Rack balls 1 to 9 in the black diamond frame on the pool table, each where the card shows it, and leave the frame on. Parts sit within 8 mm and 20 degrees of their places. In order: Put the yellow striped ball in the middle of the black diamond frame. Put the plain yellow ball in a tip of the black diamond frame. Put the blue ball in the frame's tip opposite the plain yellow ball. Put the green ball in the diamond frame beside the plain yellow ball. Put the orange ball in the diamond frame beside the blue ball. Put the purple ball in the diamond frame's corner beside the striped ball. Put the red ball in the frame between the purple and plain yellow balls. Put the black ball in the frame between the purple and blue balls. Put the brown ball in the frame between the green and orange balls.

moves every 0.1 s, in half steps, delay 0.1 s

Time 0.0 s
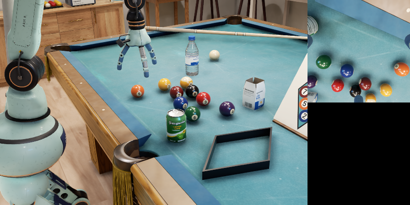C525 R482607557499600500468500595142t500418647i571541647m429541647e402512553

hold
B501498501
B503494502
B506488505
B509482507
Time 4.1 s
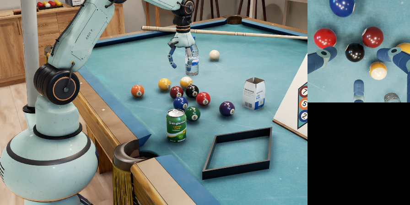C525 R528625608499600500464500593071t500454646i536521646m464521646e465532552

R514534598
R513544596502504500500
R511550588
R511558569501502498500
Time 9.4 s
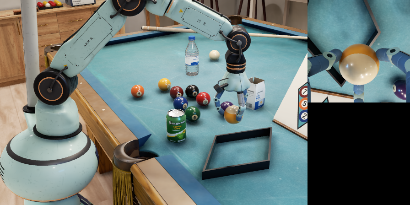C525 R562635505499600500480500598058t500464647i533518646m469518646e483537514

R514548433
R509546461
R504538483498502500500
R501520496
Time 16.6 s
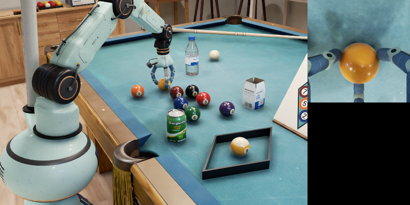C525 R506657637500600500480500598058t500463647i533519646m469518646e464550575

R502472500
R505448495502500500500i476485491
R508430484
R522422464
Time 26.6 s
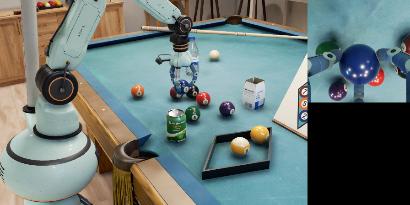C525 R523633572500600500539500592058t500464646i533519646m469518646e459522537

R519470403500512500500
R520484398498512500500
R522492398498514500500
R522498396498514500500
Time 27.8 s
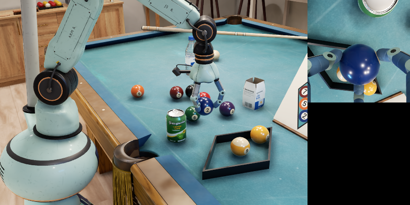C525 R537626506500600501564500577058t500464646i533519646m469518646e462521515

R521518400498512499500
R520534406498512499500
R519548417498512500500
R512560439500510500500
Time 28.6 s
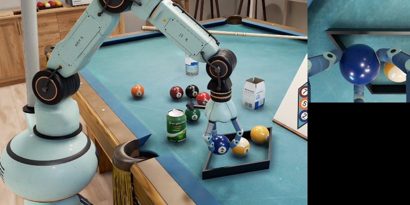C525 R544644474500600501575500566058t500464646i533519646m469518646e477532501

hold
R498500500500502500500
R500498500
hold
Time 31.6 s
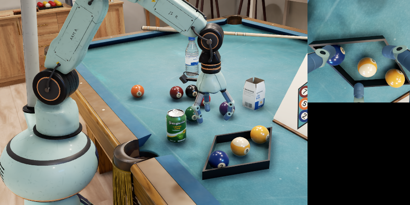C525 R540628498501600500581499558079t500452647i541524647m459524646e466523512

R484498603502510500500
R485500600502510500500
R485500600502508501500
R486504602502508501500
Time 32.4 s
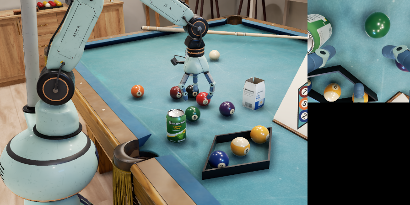C525 R534631543501600500588500547079t500452647i541524647m459524646e461521526

R492558562502506501500
R495562540502504501500
R499552521
R498540509
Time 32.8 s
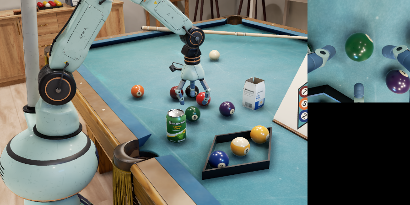C525 R532644555500600500590500543079t500452647i541524647m459524646e467526533

R498522500500502498500
hold
R500500498500500500500
hold
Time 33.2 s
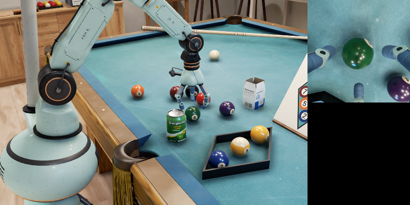C525 R532647556501600500591499542079t500452647i541524647m459524646e469528534

R502502500t500505500i496497500m504497500
R500516498
R499530496t500505500i496497500m504497500
R500536498t500505500i495498500m504498500
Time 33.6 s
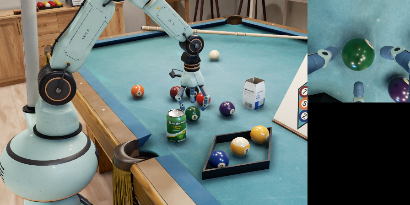C525 R531650555500600500591500542072t500457647i538522647m462522647e470528534

R500534500t500505500i495498500m504498500
R500524500t500505500i495498500m504498500
R500516500500500502500t500506500i495497500m504498500
Rt500501500i500499500m504498500
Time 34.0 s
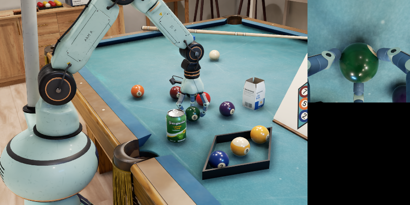C525 R531656555500600500591500542062t500462647i533520647m466519647e473531535

R502504500m504498500
Rt500506499i493496499m505497499
Rt500514496i483491495m513492496
R500502500t500521494i475487491m521488492
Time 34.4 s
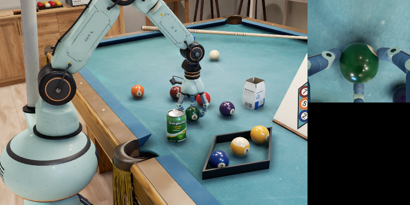C525 R531656555499600500591500542060t500462647i533519647m468518647e474532536

R500490500t500521493i475485490m523487491
R502474500500500498500
R505450495
R509432487500502500500
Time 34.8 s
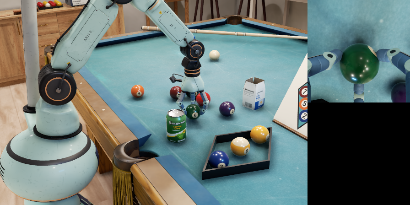C525 R532653555500600500591500542057t500464646i532520646m469518646e472530535

R522426472500506500500
R536430454500508500500
R551446438500510500500
R559464428500512500500
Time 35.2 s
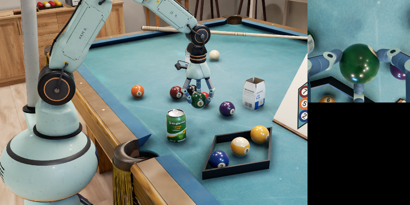C525 R538637547500600500593500538057t500464646i532520646m469518646e468526531

R563478421498512500500
R564488418498510499500
R565498420500512498500
R566504418500512500500
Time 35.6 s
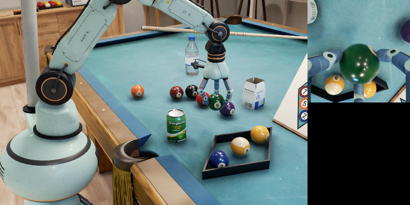C525 R552633530500600500595500530057t500464646i532520646m469518646e474529524

R564514418500510500500
R561522423500510498500
R552534436498510499500
R541546451498508499500
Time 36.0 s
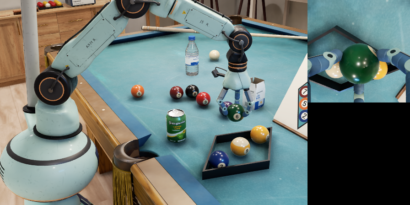C525 R566637513500600501598500522057t500464646i532520646m469518646e485539517

R524546471
R509536487500502498500
R501520498i476483490m523486490
hold
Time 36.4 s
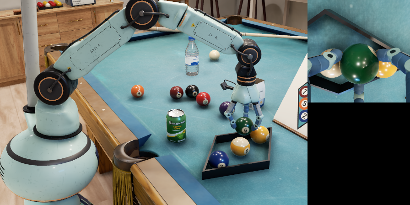C525 R571646507500600500598500518057t500464646i532520646m469518646e491547514

hold
hold
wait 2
R498512500
R496528499
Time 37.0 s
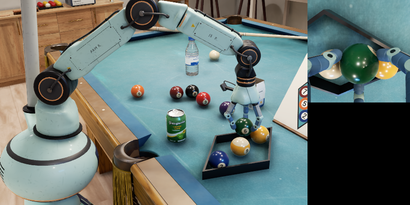C525 R571646507501600500598499518057t500464646i532519646m469518646e491547514

R498532499
R500530500
R500524500
R498516500500500502500
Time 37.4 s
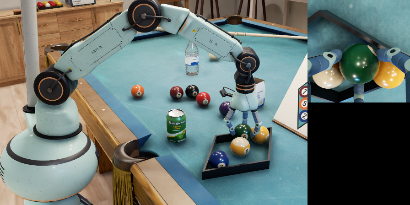C525 R570653507501600500598499519057t500464646i532519646m469518646e493549514

R500508500
R500504500
hold
hold
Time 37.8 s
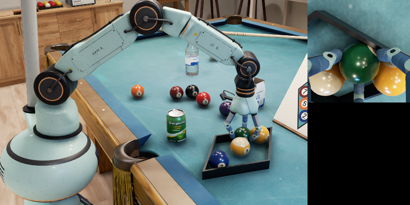C525 R570656507500600500598500519057t500464646i532519646m469518646e494551513

hold
Rt500510497i487491496m512493496
R500496500t500501500i499500500m501500500
R500488500t500498500i502501500m498501500
R500476500t500496500i503502500m497502500
R497456503t500490500i508505500m491505500
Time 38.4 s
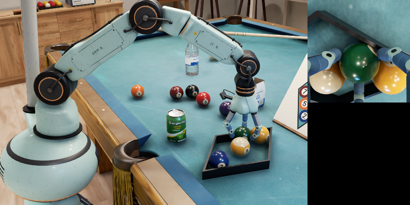C525 R570654507500600500598500519062t500462647i534520647m467519646e494550513

R492440510i507504500
R478434526500498500500m494503500
R463432544500496500500
R447444562500496500500i501500500
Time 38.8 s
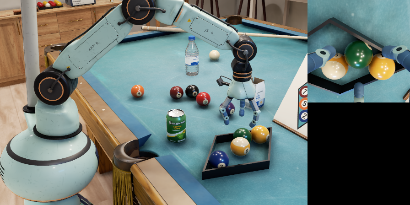C525 R567641511500600500598500520079t500453647i541524647m459524647e489543515

R436460575500496500500
R431478581500496502500
R430488583500496502500
R430494585502494501500
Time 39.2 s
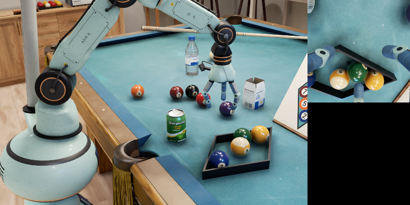C525 R553633528501600500597500523080t500452647i541524647m459524646e477531522

R428498586502494501500
R430500583500496502500
R430502583500496500500
R428502586500494500500
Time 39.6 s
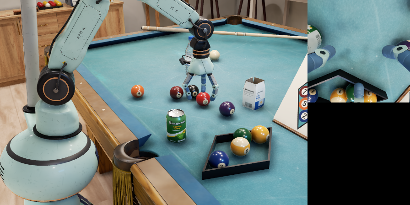C525 R537633546501600500596500526080t500452647i541524647m459524646e466524528

R430500585502494501500
R430498583502494501500
R430500583500494502500
R428500586500496502500
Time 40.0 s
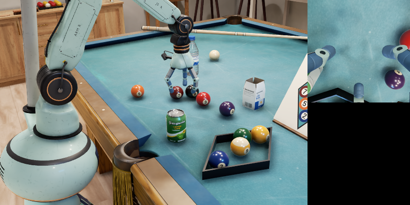C525 R521633565501600500595499531080t500452647i541524647m459524646e457520533

R430500585502496501500
R430500585502494501500
R428500586500494502500
R430500583500494502500
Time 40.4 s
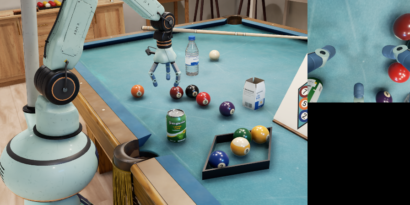C525 R505633584501600500594500534080t500452647i541524647m459524646e451519538

R430502585502494501500
R430504583502496501500
R430506583502496501500
R432514583502496501500
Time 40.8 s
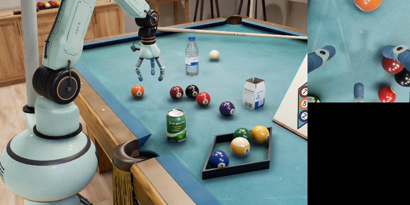C525 R489633602500600500593500538080t500452647i541524647m459524646e447519544

R434526582500496502500
R444540567500496500500
R457552552502496500500
R475550531
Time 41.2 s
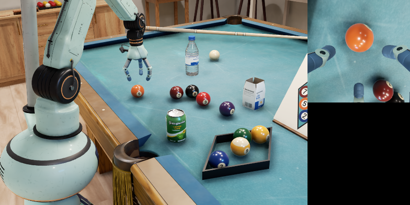C525 R476640618501600499591500541080t500452647i541524647m459524646e446523555

R489540513
R499522502
hold
hold
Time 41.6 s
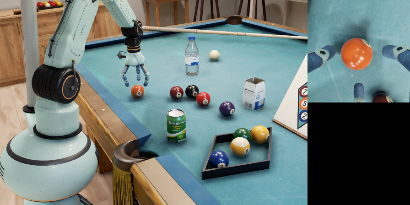C525 R473647621501600500591499541080t500452647i541524647m459524646e447527561

R500500500
R500504500t500505500i496497500m504497500
R501518496
R501532494t500505500i496498500m504498500
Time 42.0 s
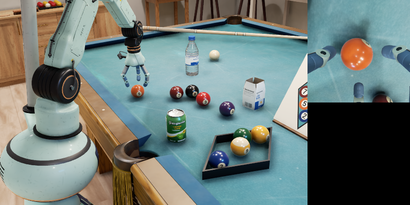C525 R473648621500600500591499541075t500455647i540523647m461523647e447527561

R501536494t500505500i495498500m504498500
R500532498t500505500i495498500m504498500
R500524500t500505500i495497500m504498500
R500516500500500502500t500505500i495497500m504498500
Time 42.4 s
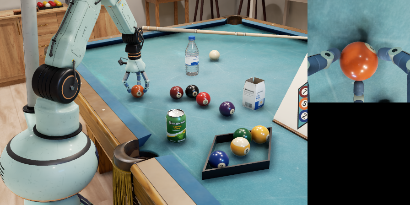C525 R473655620500600500591500541064t500461647i534520647m465520647e449530564

R500508500t500501500i499499500m504498500
Rm504497500
Rt500505499i494496499m505497499
Rt500514496i484491495m513492496
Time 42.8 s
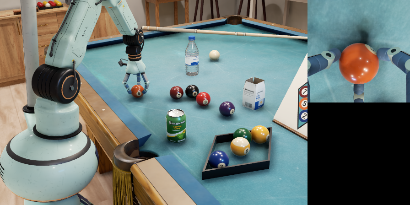C525 R473656620499600501591500541061t500461647i534519647m468518647e450531564

R500502500t500521494i475486491m521488492
R500490500t500521494i475486490m523487491
R500472500498500499500t500520494
R501448498
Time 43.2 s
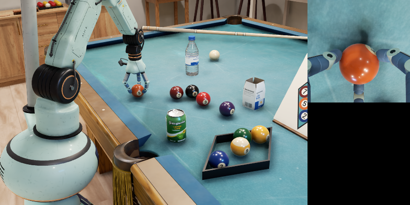C525 R473655620499600500591500541058t500464646i532519646m468518646e450530564

R502428493i476484491
R508412484500502500500
R516404471
R524412457500504500500
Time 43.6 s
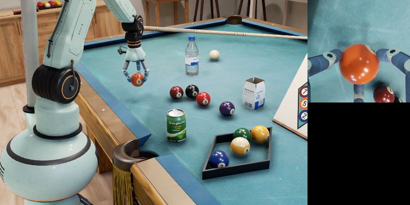C525 R475638617500600500591500541058t500464646i532519647m469518646e446524556

R533422442
R540440428498504500500
R546458419498504500500
R552476411498504500500
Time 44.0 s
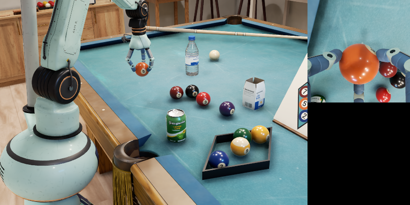C525 R482623604500600500592500538057t500464646i532519647m469518646e442517543

R554488409498504499500
R554496409498504499500
R554498409500504498500
R553500407500504498500
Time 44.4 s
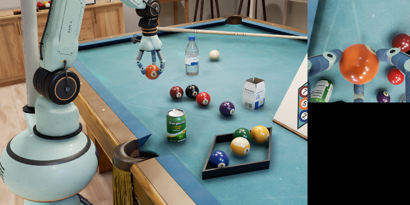C525 R494621584500600500594500535057t500464646i532519647m469518646e441513533

R553500405498504499500
R553500407498506500500
R555500406498506500500
R555500406498504499500
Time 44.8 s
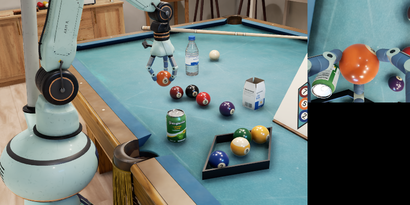C525 R506621563500600500595500532057t500464646i532519647m469518646e441513528

R555500406498504499500
R553500407498504499500
R553500407498504499500
R554500409498506499500
